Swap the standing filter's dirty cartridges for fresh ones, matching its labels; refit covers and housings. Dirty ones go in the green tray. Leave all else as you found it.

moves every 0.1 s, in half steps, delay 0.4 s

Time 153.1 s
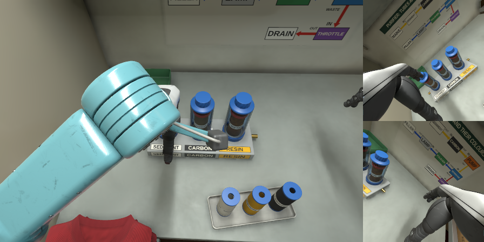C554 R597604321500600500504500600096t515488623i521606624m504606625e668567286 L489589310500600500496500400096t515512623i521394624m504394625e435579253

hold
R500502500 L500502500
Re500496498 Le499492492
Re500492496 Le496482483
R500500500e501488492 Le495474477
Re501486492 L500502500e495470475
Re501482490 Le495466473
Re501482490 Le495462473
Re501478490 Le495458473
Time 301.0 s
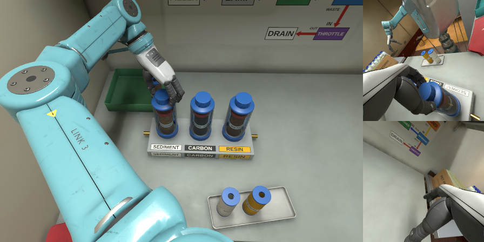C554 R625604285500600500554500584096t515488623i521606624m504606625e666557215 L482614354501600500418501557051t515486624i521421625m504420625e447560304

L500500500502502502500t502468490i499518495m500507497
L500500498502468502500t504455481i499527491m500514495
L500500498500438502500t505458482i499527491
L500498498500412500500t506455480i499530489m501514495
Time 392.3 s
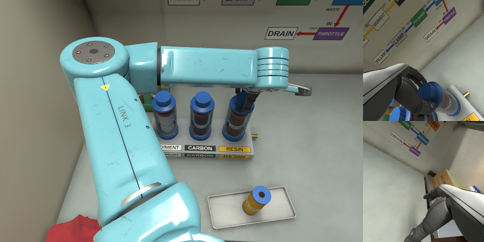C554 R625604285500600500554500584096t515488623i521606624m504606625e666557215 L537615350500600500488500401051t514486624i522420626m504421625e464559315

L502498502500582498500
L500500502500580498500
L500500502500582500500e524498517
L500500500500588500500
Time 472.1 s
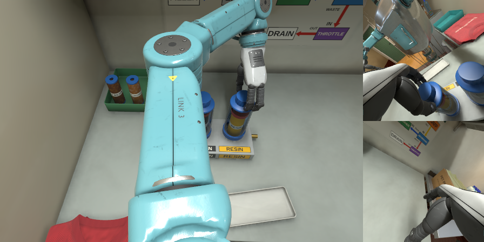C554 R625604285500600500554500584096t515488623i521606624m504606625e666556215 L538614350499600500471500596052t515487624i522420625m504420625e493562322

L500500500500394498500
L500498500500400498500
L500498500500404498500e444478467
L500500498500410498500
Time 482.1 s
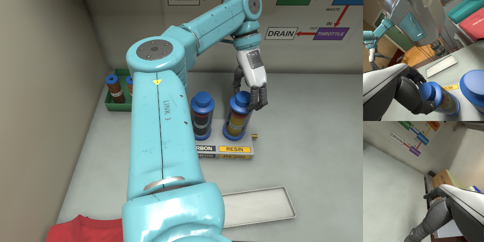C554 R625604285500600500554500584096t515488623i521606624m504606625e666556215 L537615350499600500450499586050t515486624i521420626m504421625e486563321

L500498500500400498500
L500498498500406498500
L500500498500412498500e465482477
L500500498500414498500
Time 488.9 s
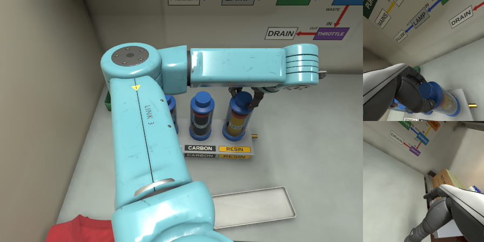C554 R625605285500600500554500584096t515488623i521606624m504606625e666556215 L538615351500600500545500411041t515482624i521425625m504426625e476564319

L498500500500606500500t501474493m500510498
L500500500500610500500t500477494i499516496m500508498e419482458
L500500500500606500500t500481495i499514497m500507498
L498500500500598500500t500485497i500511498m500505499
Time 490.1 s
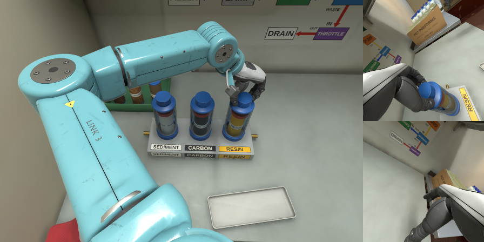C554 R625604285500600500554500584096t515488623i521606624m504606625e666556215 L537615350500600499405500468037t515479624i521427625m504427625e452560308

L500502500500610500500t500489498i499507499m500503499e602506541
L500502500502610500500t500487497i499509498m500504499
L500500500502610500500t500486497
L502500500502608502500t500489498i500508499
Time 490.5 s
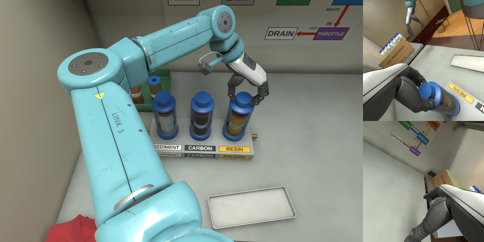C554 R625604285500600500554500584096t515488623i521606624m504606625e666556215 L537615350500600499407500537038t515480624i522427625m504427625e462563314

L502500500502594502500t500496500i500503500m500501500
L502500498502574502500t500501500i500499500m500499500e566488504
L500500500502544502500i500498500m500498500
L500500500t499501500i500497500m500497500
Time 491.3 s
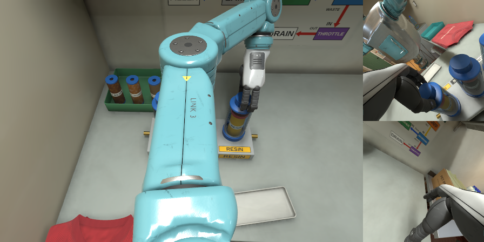C554 R625604285500600500554500584096t515488623i521606624m504606625e666556215 L537615350500600499506501600041t517483624i521426625m504427625e499562322

Lt499501500m500498500
L500500500500480500500
L500500500500452500500t500499500
L498502500500422500500
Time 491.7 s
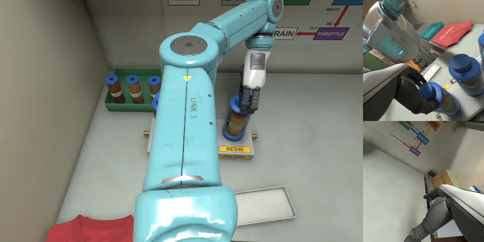C554 R625604285500600500554500584096t515488623i521606624m504606625e666556215 L538615350500600500506500600050t515486625i521422625m504422625e499562322

L498502500500402500500e404504490
L498500500500394500500
L500498500500392498500
L500498500500390498500
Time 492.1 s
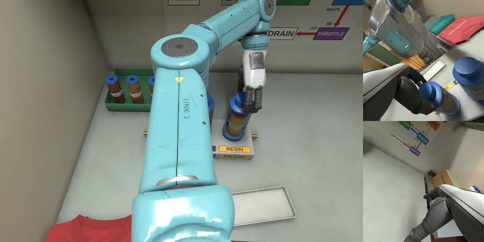C554 R625604285500600500554500584096t515488623i521606624m504606625e666556215 L538615350500600500482500598051t515486625i521421625m504420625e495563322

L500500500500390498500e398484459
L500500500500396498500
L500498500500402498500
L500498498500406498500
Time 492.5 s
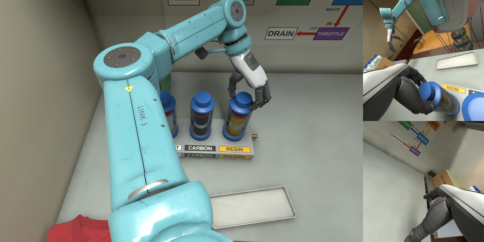C554 R625604285500600500554500584096t515488623i521606624m504606625e666556215 L537616350499600500418499558050t515486625i521421625m504420625e474564318

L500500498500412498500
L502500498500414498500
L502500500500414498500
L500500500500414498500
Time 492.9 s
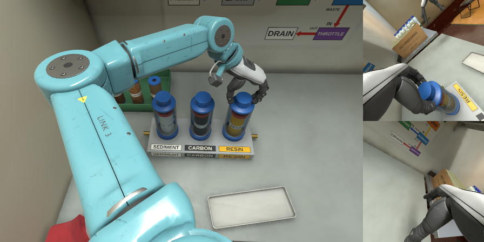C554 R625604285500600500554500584096t515488623i521606624m504606625e666556215 L537615351499600500401499486050t515486625i521421625m504420625e456561311

L500500502500408500500
L502498502500398500500
L502498502500392498500
L502500502500390500500
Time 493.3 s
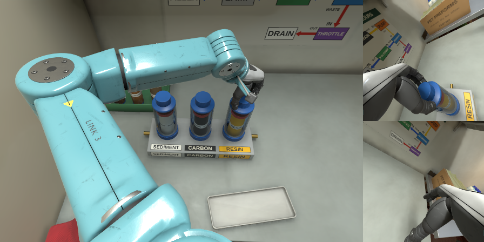C554 R625604285500600500554500584096t515488623i521606624m504606625e666556215 L537616350500600500428500430050t515486625i521421625m504420625e452560307

L500500502500398502500t500495500i500505500m500505500
L500500500502414502500t500489500i500511500m500510500e577506530
L500500498500440502500t500488500i500512500m500512500
L500500500500470502500t500488500i500503500m500512500
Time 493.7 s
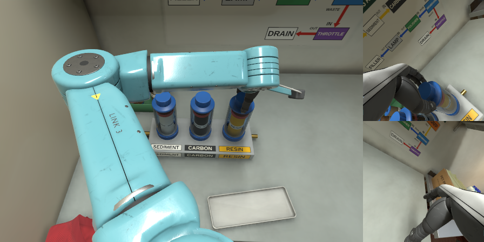C554 R625604285500600500554500584096t515488623i521606624m504606625e666556215 L537615350501600499484500401050t515486625i521421625m504420625e461562313

Lt501494499i499506499m501501500
L500502498500500500500t503475492i499517495m501506497
Lt505459483i499528490m501512494
L500500500500514500500t506455479i498532488m500516494
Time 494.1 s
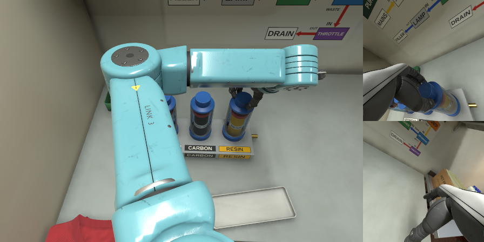C554 R625605285500600500554500584096t515488623i521606624m504606625e666556215 L537615350500600501544500410038t514480625i522427626m504428625e476564319

L500500500500538500500t506454479i498533487m500517494
L500500500500568500500i499534487
L500500500498592500500t504455479
L500500500498608500500
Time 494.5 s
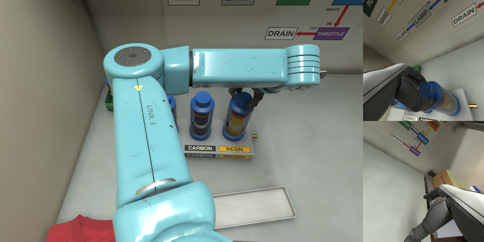C554 R625604285500600500554500584096t515488623i521606624m504606625e666556215 L537615350500600500547500412034t515478624i522427626m504429625e477565319

L502502500500612500500
L502502498500608498500e442480465
L502500498500598498500t510455479
L502500498500590500500
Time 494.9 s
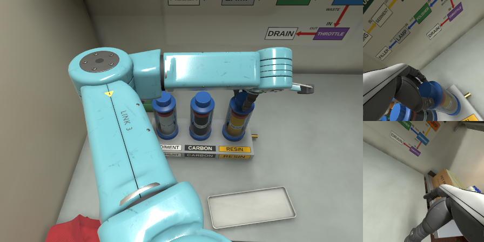C554 R625604285500600500554500584096t515488623i521606624m504606625e666556215 L537615350500600499495499400034t514478624i526428626m503429625e466563315

L502500498500586500500
L502500498500584500500
L502500498500578500500t512455479m502516494
L502500496500564500500
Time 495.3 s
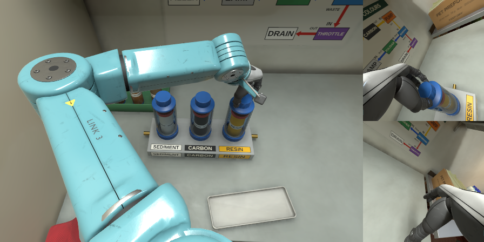C554 R625604285500600500554500584096t515488623i521606624m504606625e666556215 L537616351500600500428500431032t511477624i527429625m503429625e452560308

L502500496500554500500
L503500494500550500500t511454478i492533486
L503500494500548502500
L501500494500546502500
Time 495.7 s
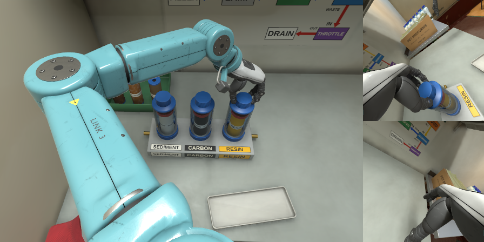C554 R625604285500600500554500584096t515488623i521606624m504606625e666556215 L537616351500600500402500482033t512477624i527429626m503430625e454560309

L501500492498548502500t513454478i490534485
L501500492498548502500
L501500494500548502500
L501500494500548502500i496534486e542498517
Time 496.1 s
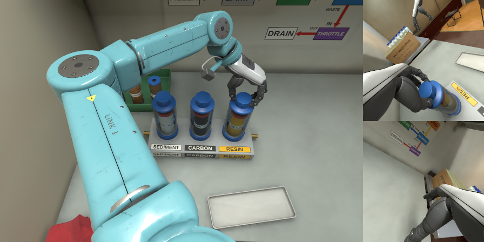C554 R625605285500600500554500584096t515488623i521606624m504606625e666556215 L537616351500600500401500517032t512477624i531430625m504430625e459562312

L499500494500548502500
L497500492498548502500m503512495
L495500491498548502500
L495500491500548502500t501454478
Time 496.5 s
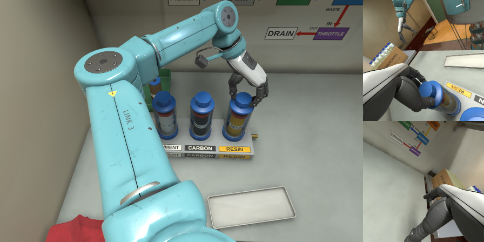C554 R625605285500600500554500584096t515488623i521606624m504606625e666556215 L538616351501600500413500549033t518478625i522428625m502432624e467564316

L495500491500548504500
L493500491500548504500t498454479i499534487m502510496
L493500493500548504500
L493500495500548504500t495454479
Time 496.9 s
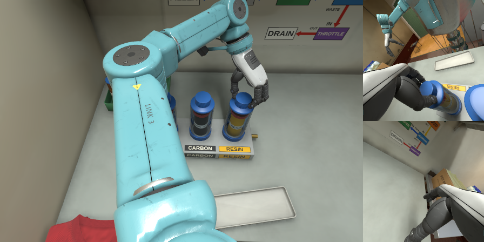C554 R625605285500600500554500584096t515488623i521606624m504606625e666556215 L538616351501600500434501575032t524478624i521428625m503433624e477564319

L493500495498544504500i504532488
L493500495500532504500t491455479m502511496
L493500495500522504500e518490502
L491500495500518504500t488455479i504533488
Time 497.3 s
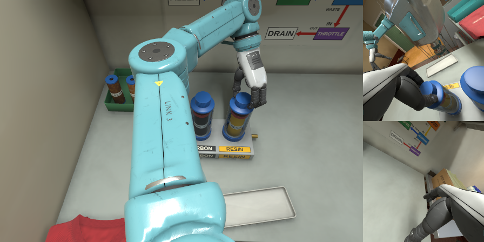C554 R625605285500600500554500584096t515488623i521606624m504606625e666556215 L538616351501600501462500593031t527477624i515428625m503433624e487564321

L498500500500498500500
Lt485455479i499534487
Lm503512495
Lt488456479m504515494
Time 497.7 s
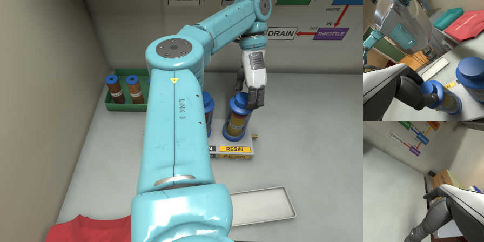C554 R625605285500600500554500584096t515488623i521606624m504606625e666556215 L539616351501600500481500598031t529477624i517428625m503434624e493563322

Lt503457479i499531488m502518493
Lt503463486i504527491m501515495
L520498502t499485497i500510498m500506499
L518498500502502500500t495500500i494499500m499499501
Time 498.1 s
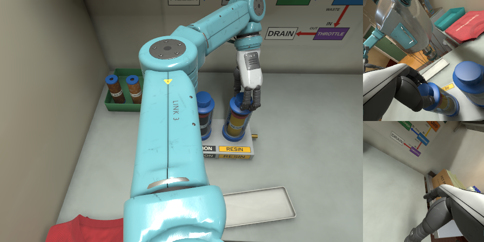C554 R624604285500600500554500584096t515488623i521606624m504606625e666556215 L536616351501600500477501597032t518475624i521429625m502427626e492563322

L522500503t495501500i496499500m499498500
L522500503502500502500
L514498500502500502500t495498499i499500499m500497499
Lt498501499i498497499m500495500
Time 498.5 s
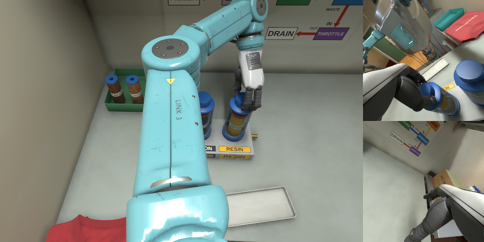C554 R624604285500600500554500584096t515488623i521606624m504606625e666556215 L537616350501600500479500598034t521478625i521429626m504428626e492563322

Lt498509499i500490500m500491500
Lt498513499i502487500m501489500
Lt499510500i503492500m501493500
Lt499503501i503498500m501499500
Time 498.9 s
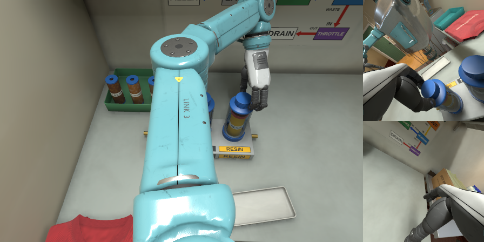C554 R625605285500600500554500584096t515488623i521606624m504606625e666556215 L541616351500600501479499598040t517481624i517427625m503425625e495563322

Lt500499501
Lt500498500
L500492500t500498500i501501500
L500482500
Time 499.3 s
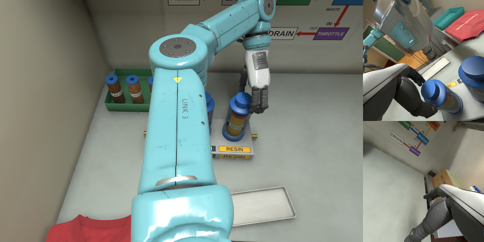C554 R625604285500600500554500584096t515488623i521606624m504606625e666556215 L540616351500600501479499598062t515492624i519415625m504415626e495563322

L500460500
L498442498t500502500i500498500m500498500
L492430487t500508500i500492500m500492500
L481428473t500511500i500489500m500489500
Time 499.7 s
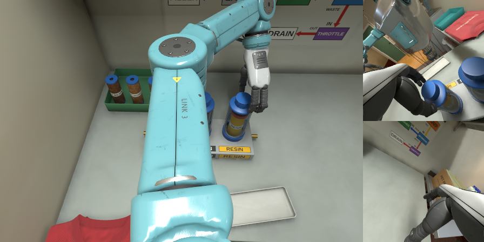C554 R625604285500600500554500584096t515488623i521606624m504606625e666556215 L540614351500600501479499598059t515490624i521416625m504416626e495563322

L469436454i500492500
L459450438
L460464437
L465474443
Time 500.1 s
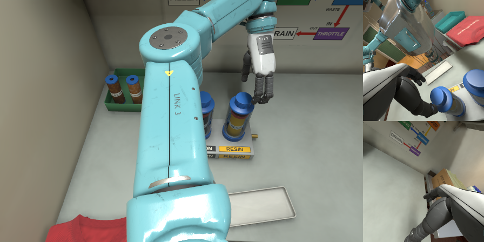C554 R625604285500600500554500584096t515488623i521606624m504606625e666556215 L539602349500600501479499598068t515494625i521411625m504412626e492558322

L473486458
L483496474
L492500487
hold
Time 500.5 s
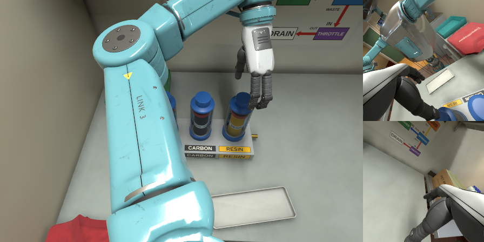C554 R625604285500600500554500584096t515488623i521606624m504606625e666556215 L532592338500600502479498598080t515501624i521406625m504405626e477556320

hold
hold
hold
hold
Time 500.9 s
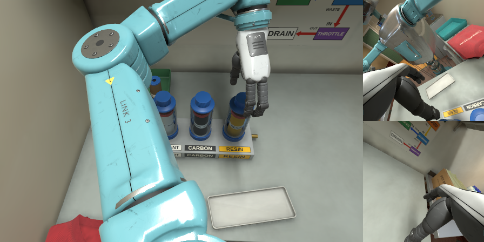C554 R625604285500600500554500584096t515488623i521606624m504606625e666556215 L528591332500600501479499598080t515501624i521406625m504405626e470556318

hold
hold
hold
hold
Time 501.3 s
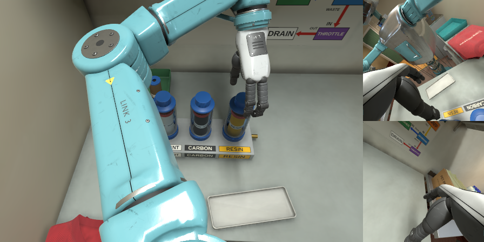C554 R625604285500600500554500584096t515488623i521606624m504606625e666556215 L528591332500600501479499598080t515501624i521406625m504405626e470556318

hold
hold
hold
hold
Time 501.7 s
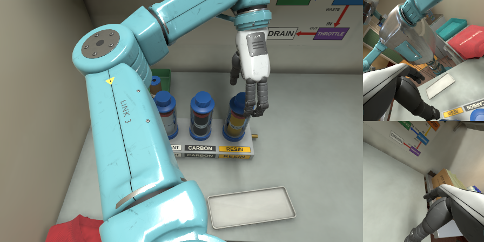C554 R625604285500600500554500584096t515488623i521606624m504606625e666556215 L528591332500600501479499598080t515501624i521406625m504405626e471556318

done
